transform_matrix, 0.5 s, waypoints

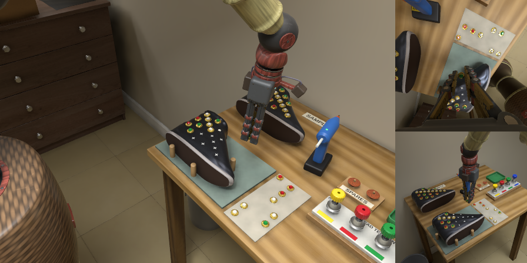R 681 -47 139, -6 7 -100, -81 -58 1, 19. Camera 226 -577 694, 38 68 -63, 88 -48 0
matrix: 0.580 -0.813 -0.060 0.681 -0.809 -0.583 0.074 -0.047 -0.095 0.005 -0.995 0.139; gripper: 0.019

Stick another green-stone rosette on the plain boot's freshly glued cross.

matrix: 0.895 -0.425 -0.139 0.664 -0.414 -0.905 0.102 0.040 -0.169 -0.034 -0.985 0.133; gripper: 0.015
